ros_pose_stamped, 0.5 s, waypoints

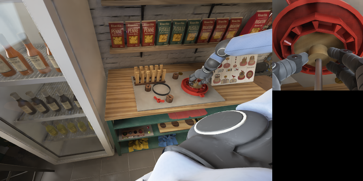R 416 -858 75, 27 -31 -91, 76 65 1, 34, tips 0 -29 177, 15 28 178, -15 29 178. Base. Camera 120 -57 639, 60 -41 -68, -57 -82 0
pose: {position: {x: 0.4163, y: -0.8582, z: 0.0749}, orientation: {x: 0.411, y: 0.887, z: -0.085, w: 0.190}}
gripper: {position: 0.0345}
thumb: {thumb_x: 0.0000, thumb_y: -0.0289, thumb_z: 0.1765}
index: {index_x: 0.0152, index_y: 0.0278, index_z: 0.1776}
middle: {middle_x: -0.0152, middle_y: 0.0285, middle_z: 0.1782}
base: {forward: 0.0000, left: 0.0000, turn_left: 0.000}

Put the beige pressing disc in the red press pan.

pose: {position: {x: 0.4155, y: -0.8581, z: 0.0751}, orientation: {x: 0.411, y: 0.887, z: -0.086, w: 0.190}}
gripper: {position: 0.0546}
thumb: {thumb_x: 0.0000, thumb_y: -0.0392, thumb_z: 0.1767}
index: {index_x: 0.0152, index_y: 0.0384, index_z: 0.1778}
middle: {middle_x: -0.0152, middle_y: 0.0390, middle_z: 0.1785}
